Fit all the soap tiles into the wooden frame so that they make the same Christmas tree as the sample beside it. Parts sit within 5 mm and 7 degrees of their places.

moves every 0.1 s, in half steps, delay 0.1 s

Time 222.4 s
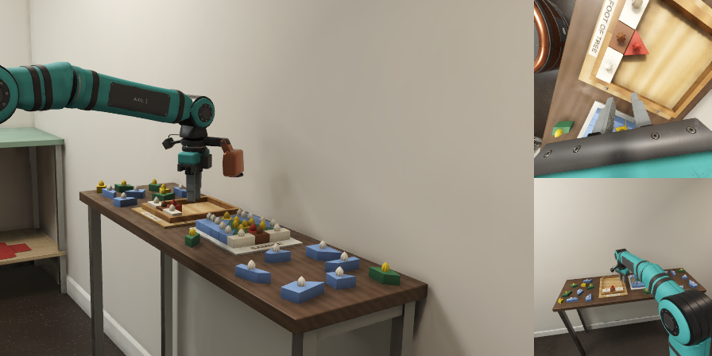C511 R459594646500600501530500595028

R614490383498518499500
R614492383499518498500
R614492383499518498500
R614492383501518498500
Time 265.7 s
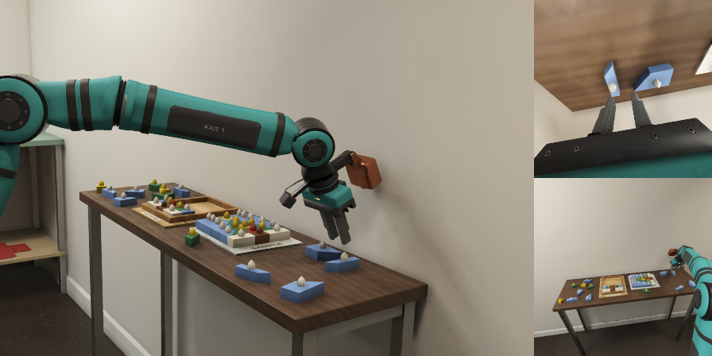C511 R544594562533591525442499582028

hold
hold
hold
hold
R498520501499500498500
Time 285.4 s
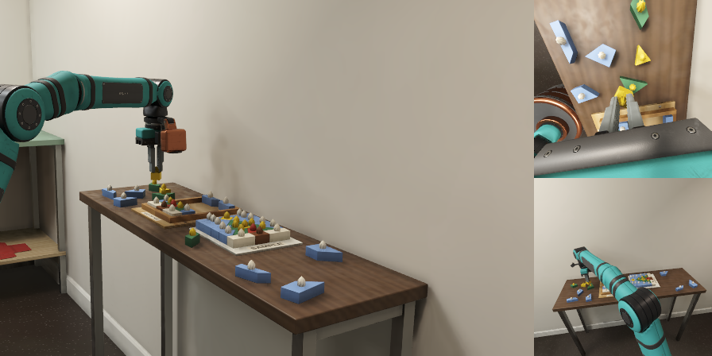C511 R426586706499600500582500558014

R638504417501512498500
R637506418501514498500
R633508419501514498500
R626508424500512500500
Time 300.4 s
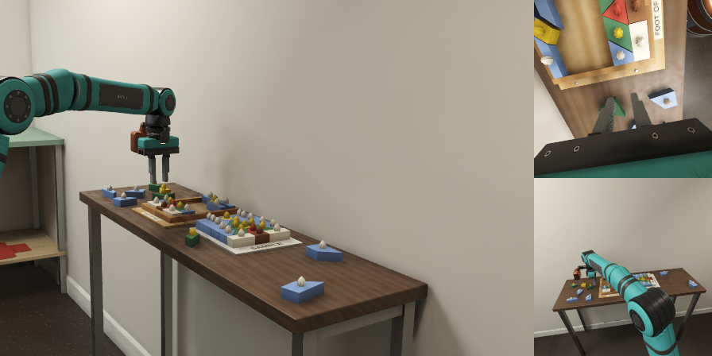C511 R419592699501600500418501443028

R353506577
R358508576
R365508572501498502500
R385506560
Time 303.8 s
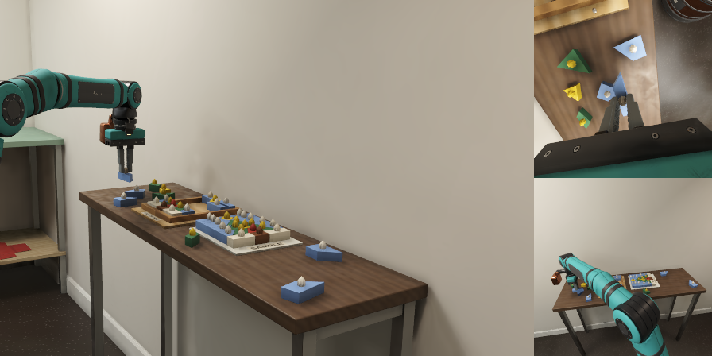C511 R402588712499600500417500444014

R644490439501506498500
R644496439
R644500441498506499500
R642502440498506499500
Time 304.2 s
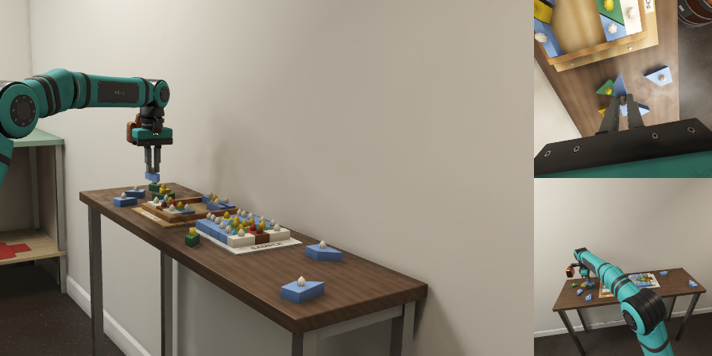C511 R424587703500600501415500447014

R640504442
R635508443501506498500
R621510449
R600508458501504498500
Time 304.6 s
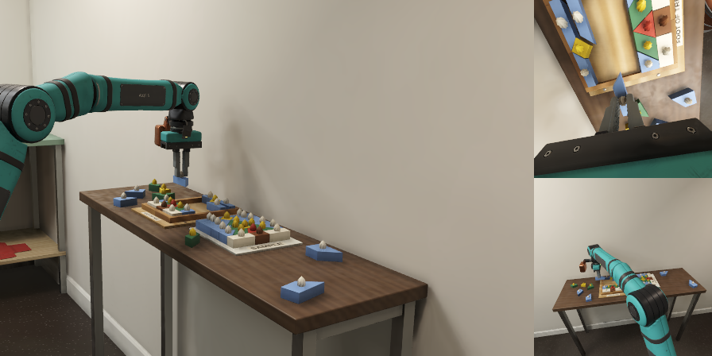C511 R446588694500600500414500449014

R570502469
R541500480
hold
hold
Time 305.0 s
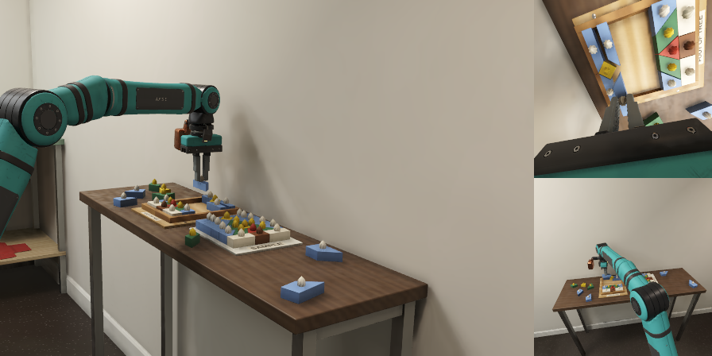C511 R457589690500600500413500450014

hold
hold
R493500494
R488504491499502502500
R488518491
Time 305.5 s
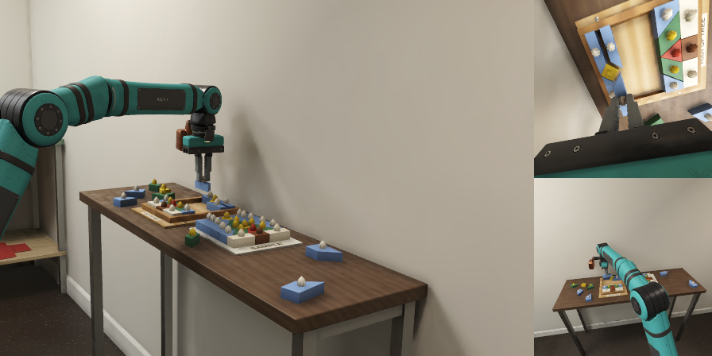C511 R457590690500600500413500450014

R491532494
R495542497502500501500
R497546497
R499542498
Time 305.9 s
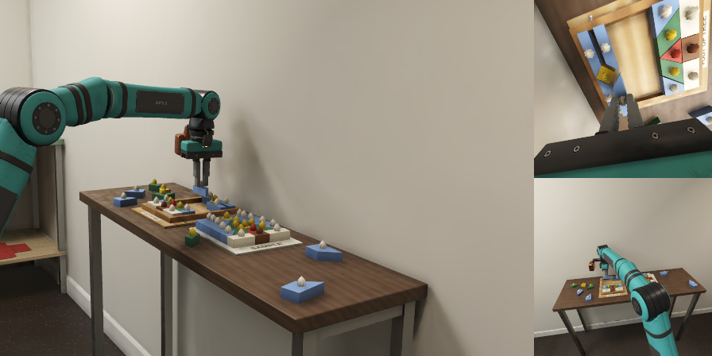C511 R456595689499600500413499451014

R500536500
R501526502
R501514504
R501506504
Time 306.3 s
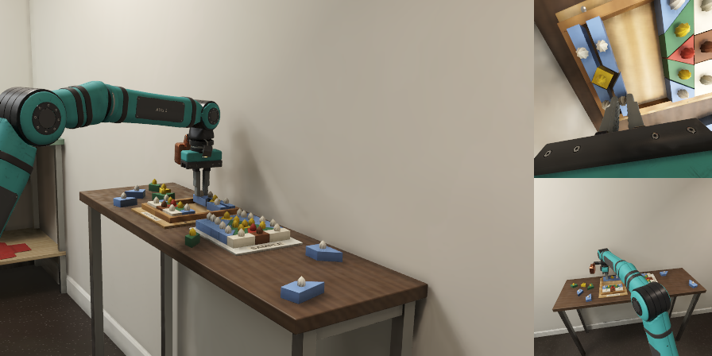C511 R456601689499600500413500451014

hold
hold
hold
hold
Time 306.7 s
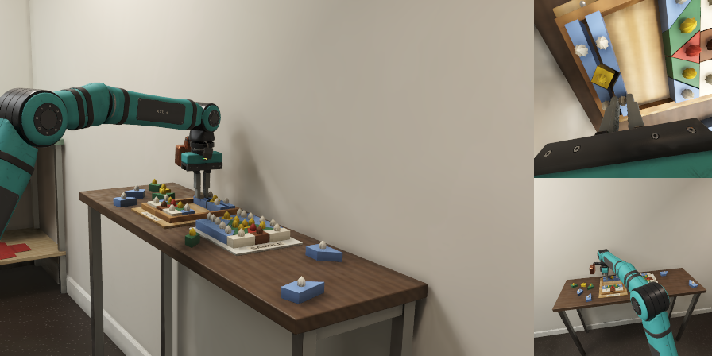C511 R457602690499600501413500451014

R499496498500500500510
R499496498500500500507
hold
hold
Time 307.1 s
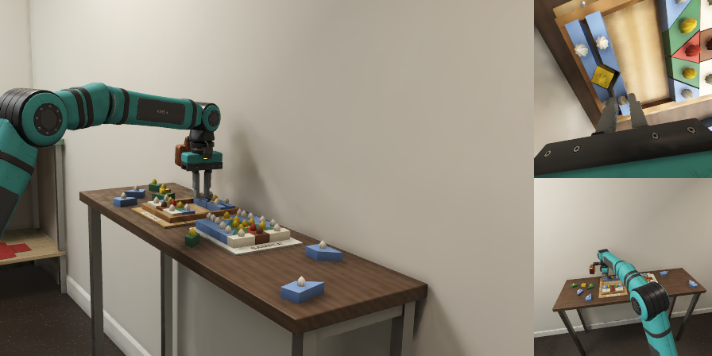C511 R457601690499600500413500451021

R499486498
R499470498
R504458486
R511456466
R522466433500498500507
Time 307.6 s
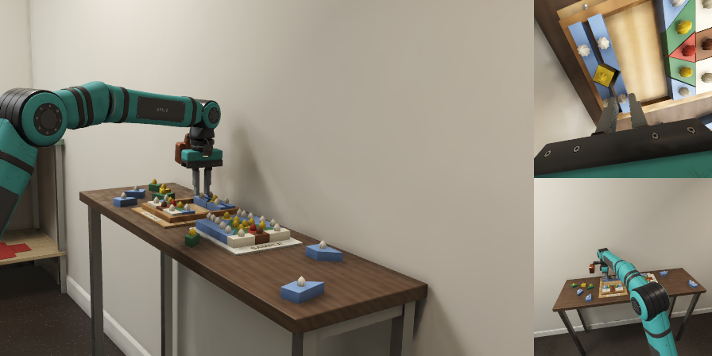C511 R457598689499600500413500451021

R535476400500496500500
R544482371
R551486354500496500500
R554486345500496500500
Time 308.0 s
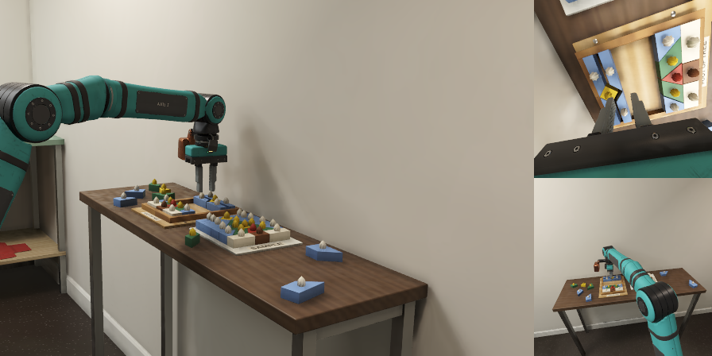C511 R462594675499600501414500449028

R555488341498494499500
R555488339
R555490339498494499500
R555492339
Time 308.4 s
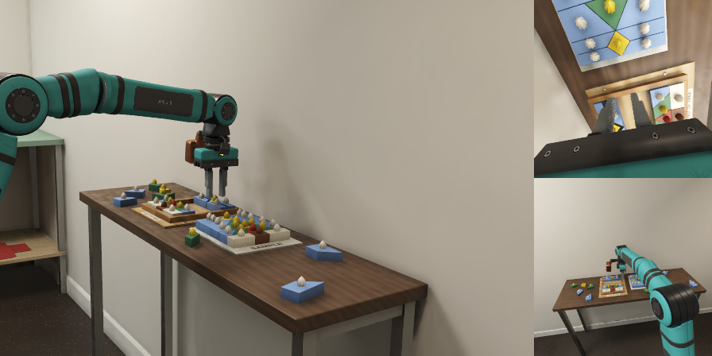C511 R470593654499600500415500447028

R555492339500494500500
R555492339
R556492337501494498500
R556494337
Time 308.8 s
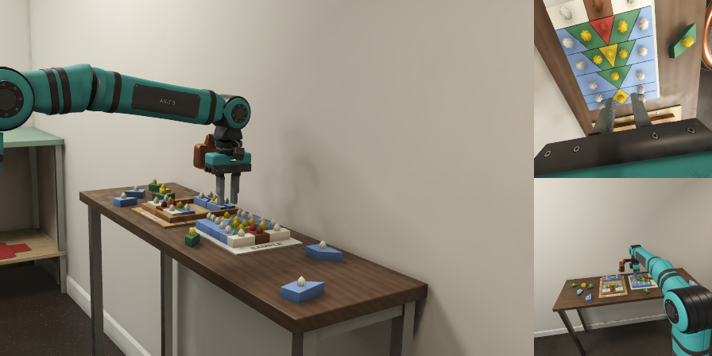C511 R480592626499600501417500445028

R556494337499494498500
R555498339
R555498339498494499500
R555498341
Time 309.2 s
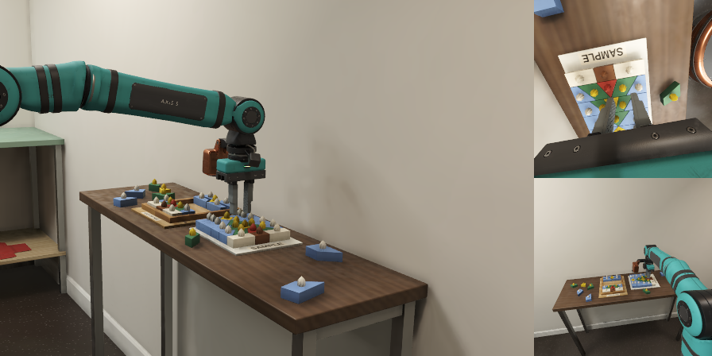C511 R489592601500600501418500442028

R555500339498496499500
R555502339498496499500
R555502339498494499500
R555504339
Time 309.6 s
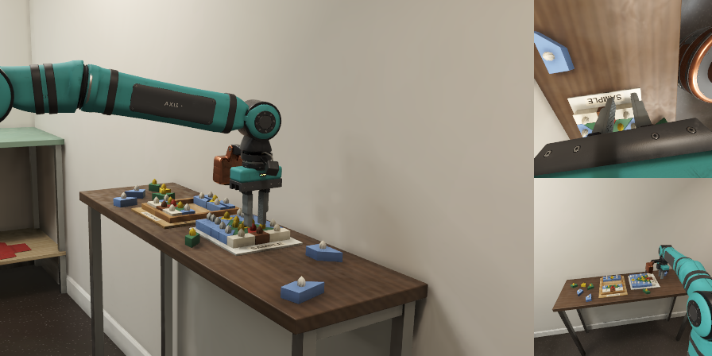C511 R498592577500600501420500440028

R557504339498494499500
R557504339
R557506339498496499500
R554506343498496499500
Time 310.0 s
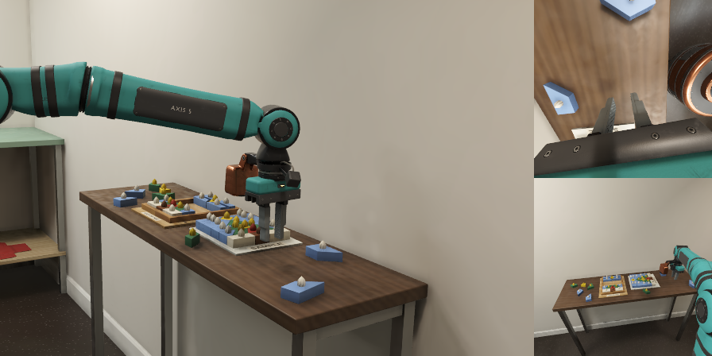C511 R507593552500600500422500438028

R553506346498496499500
R548504364499496498500
R540504387498496499500
R527502420
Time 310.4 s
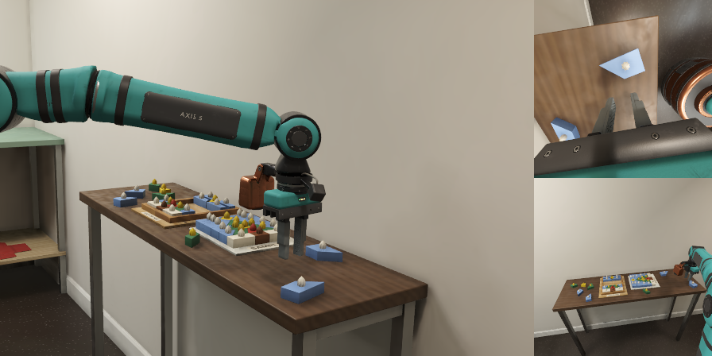C511 R516594529500600500423500436028

R514498454
hold
hold
hold
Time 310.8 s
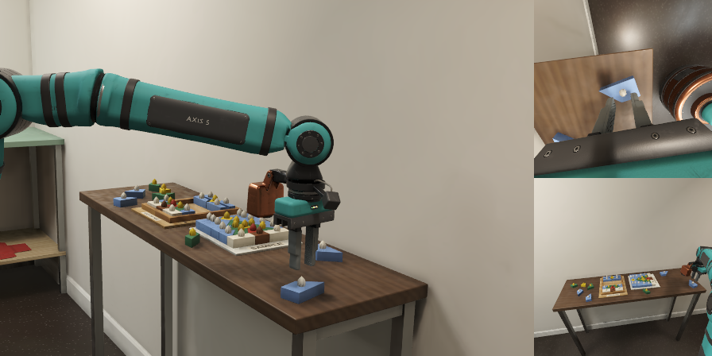C511 R519595521500600500424500435028

hold
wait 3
R497498505
hold
hold
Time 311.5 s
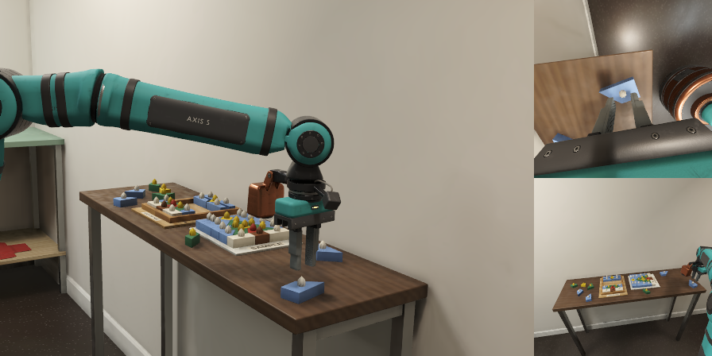C511 R519595521500600500424499435028

hold
hold
R497520503502500499500
R497542503
R497550503
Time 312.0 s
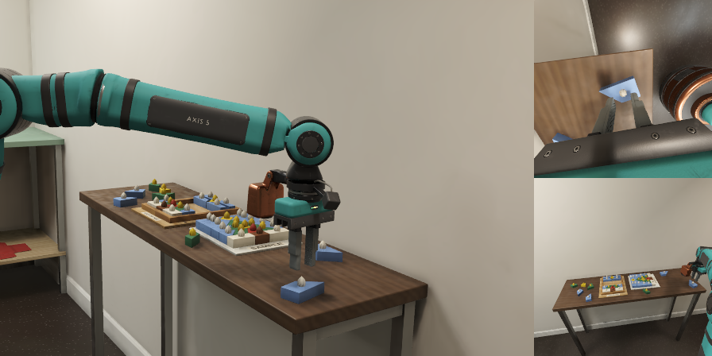C511 R519596522500600500424500435028

R498542501
R498526501
R498514501
hold
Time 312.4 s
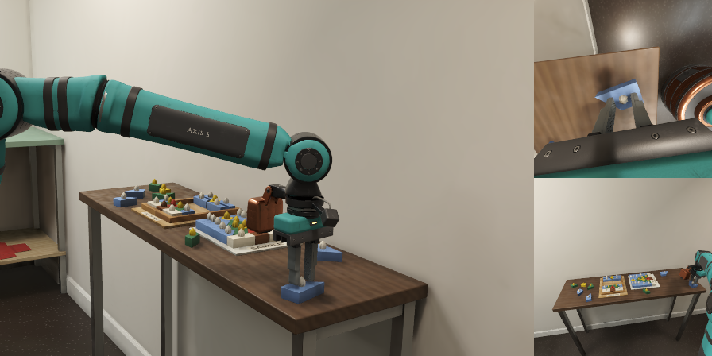C511 R519603522500600501424500435028

R498500501500500500479
hold
hold
hold
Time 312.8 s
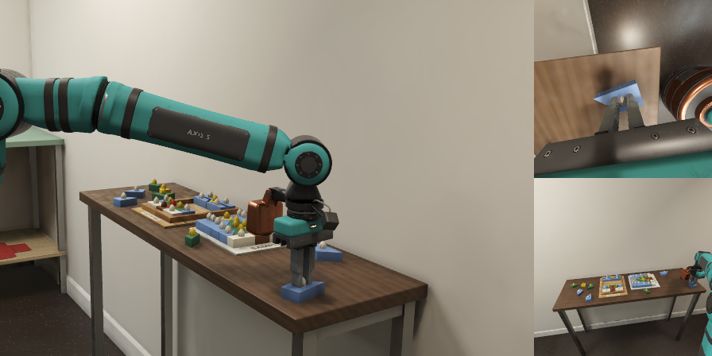C511 R519604522500600501424500435014

R498494499
R498478499
R497458503
R490436522500494500500
R479424548500488500500
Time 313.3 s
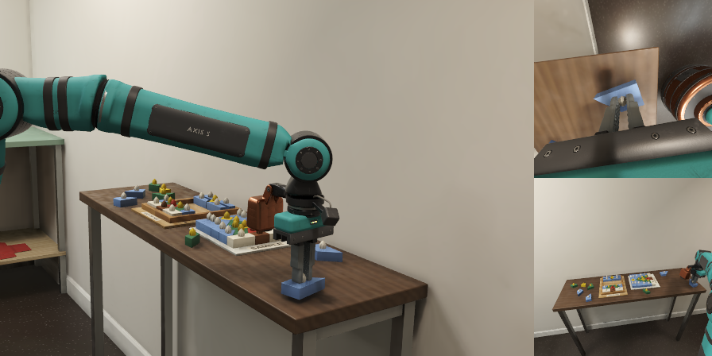C511 R518599522500600501424500435014

R467426584498478499500
R455436614498472499500
R447452637501466498500
R442468650500462500500
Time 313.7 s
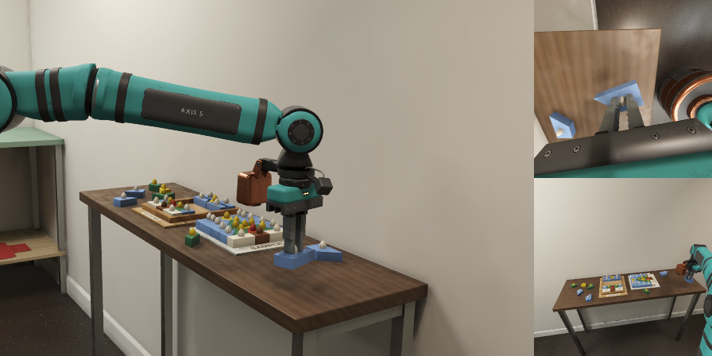C511 R513589537500600500433500426014

R440480658502458501500
R439486662502458501500
R436490663502458501500
R437492661500458500500
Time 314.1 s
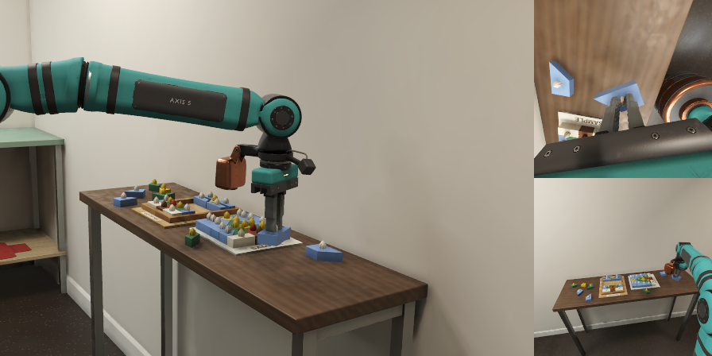C511 R504587561500600500451500413014

R437494661500458500500
R437494661502458501500
R437494661502458501500
R437496661502458501500
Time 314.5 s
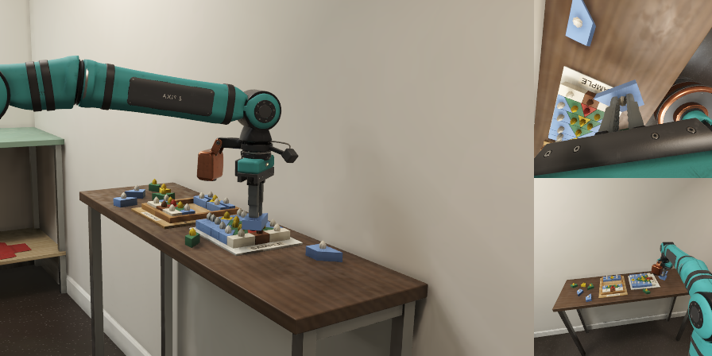C511 R494586586500600500472500404014

R439498660502458501500
R439500660502458501500
R439502660502460501500
R437502659500460500500
